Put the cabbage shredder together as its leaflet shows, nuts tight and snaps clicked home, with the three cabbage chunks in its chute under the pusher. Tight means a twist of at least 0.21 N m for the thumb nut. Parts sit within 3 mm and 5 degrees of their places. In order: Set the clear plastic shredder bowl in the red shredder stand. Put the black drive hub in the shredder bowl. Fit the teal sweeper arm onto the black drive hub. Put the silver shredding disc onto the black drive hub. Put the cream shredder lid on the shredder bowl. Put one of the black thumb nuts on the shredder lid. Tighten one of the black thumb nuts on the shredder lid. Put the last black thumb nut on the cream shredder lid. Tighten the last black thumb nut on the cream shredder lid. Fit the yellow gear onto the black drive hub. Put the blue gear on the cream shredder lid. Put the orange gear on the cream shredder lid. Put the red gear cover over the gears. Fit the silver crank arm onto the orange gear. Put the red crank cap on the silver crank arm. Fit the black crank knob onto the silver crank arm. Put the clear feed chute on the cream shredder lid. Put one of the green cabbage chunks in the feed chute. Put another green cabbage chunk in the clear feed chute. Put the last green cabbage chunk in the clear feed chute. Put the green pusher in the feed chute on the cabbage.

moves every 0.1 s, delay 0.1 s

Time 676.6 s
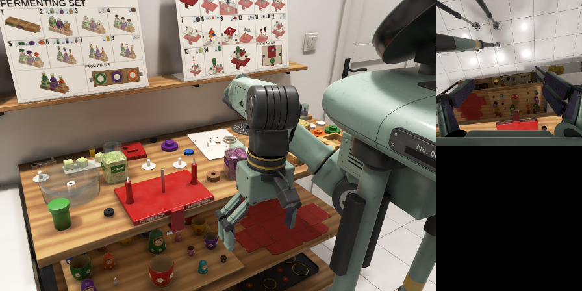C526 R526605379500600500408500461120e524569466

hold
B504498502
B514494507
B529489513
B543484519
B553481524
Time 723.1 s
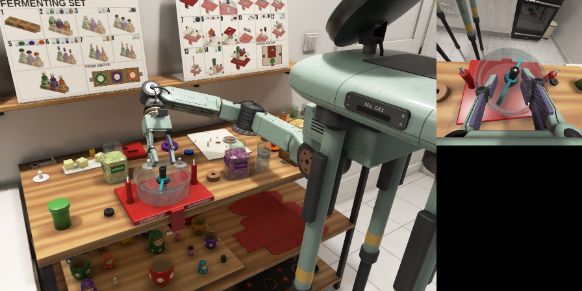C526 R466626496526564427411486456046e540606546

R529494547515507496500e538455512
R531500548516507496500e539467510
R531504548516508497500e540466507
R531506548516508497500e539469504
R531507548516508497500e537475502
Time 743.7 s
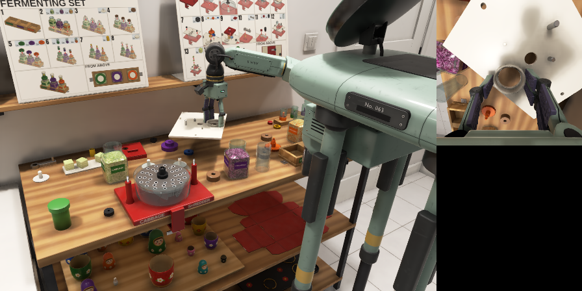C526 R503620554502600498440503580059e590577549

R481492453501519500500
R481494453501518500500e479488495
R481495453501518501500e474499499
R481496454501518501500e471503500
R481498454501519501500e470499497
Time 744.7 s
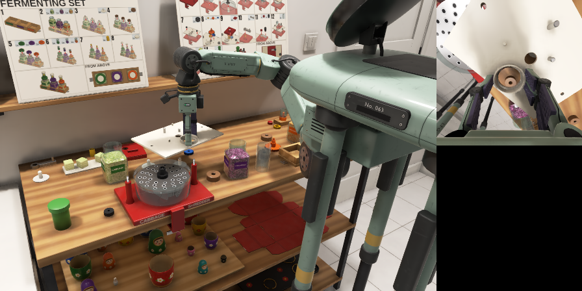C526 R482617505501600500507500600059e560572545

R490512468500514503500e480503495
R494509479500509502500e486505497
hold
R500499500
hold
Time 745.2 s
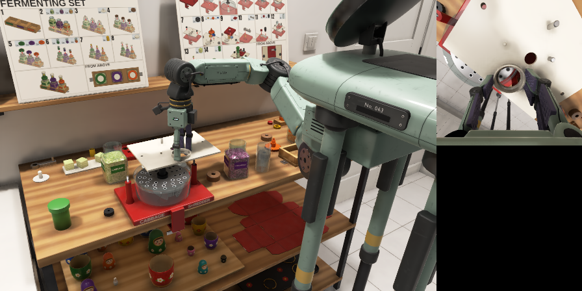C526 R479622494500600500524500597059e554574544

hold
hold
R498499492
R496500483
R495501475e480504494
R495502474501500501500e476511495
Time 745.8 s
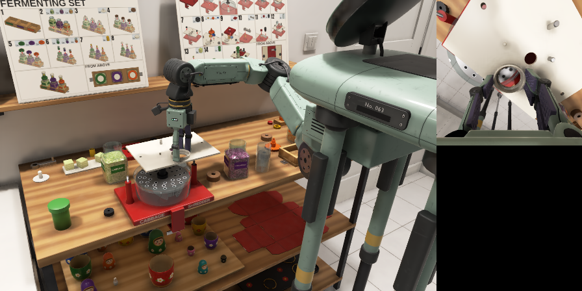C526 R478622490500600500524500597059e550573542

R495502473e476509493
R494501473e480501490
R495501473e482496488
R495501474
R495501477
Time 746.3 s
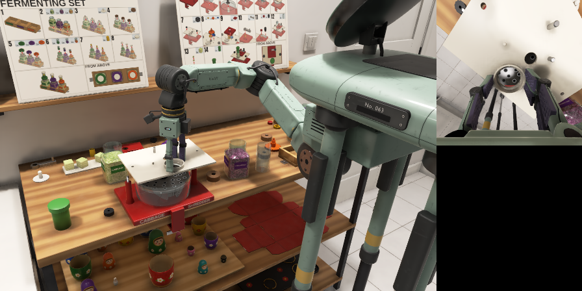C526 R475623478499600501524500597059e541575539

R496501482
R498500490
hold
hold
hold
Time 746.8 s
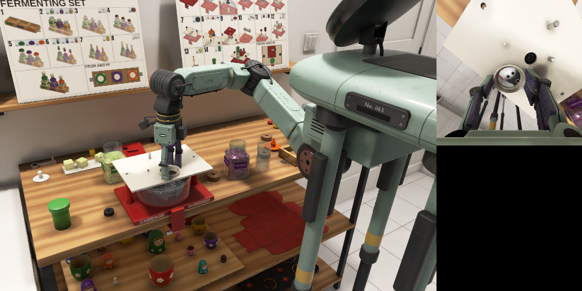C526 R473624470499600500524500597059e535574535

hold
R500501500
R500502500
R500504500
R500504500
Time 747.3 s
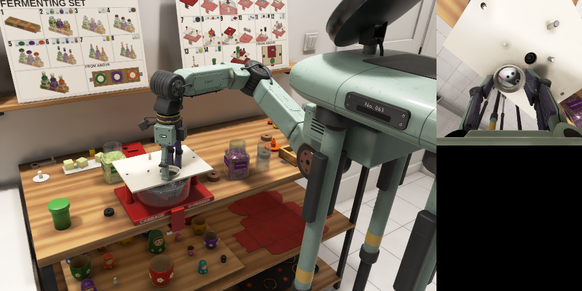C526 R473624470499600500524500597059e535574535

R500504500
R500504500
R500505500
R500505500
R500504500
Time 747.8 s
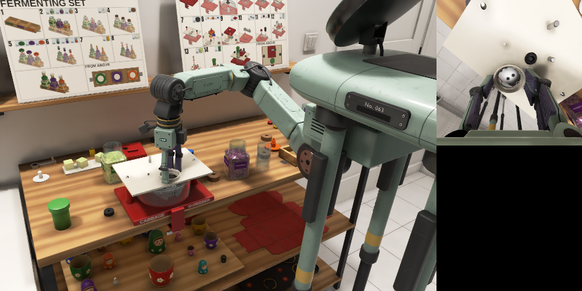C526 R473627470499600500524500597059e535576536

R500504500
R500504500
R500503500
hold
hold
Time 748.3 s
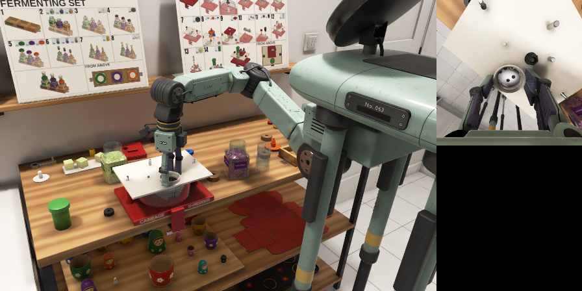C526 R473629470499600500524500597060e535576536

R500501500500500500510
hold
hold
hold
hold
hold
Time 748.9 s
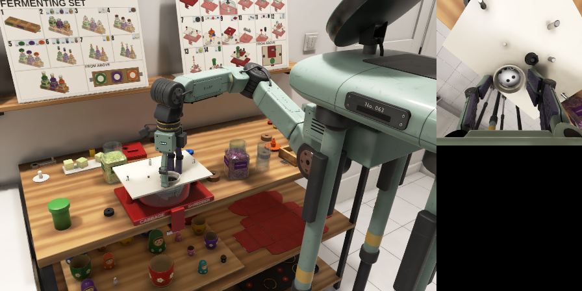C526 R473629470499600500524500597070e535576536

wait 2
R500489500
R500478500
R496474498500499500500
R488477495501497500500
R473484489501492500500
R461492483501489500500
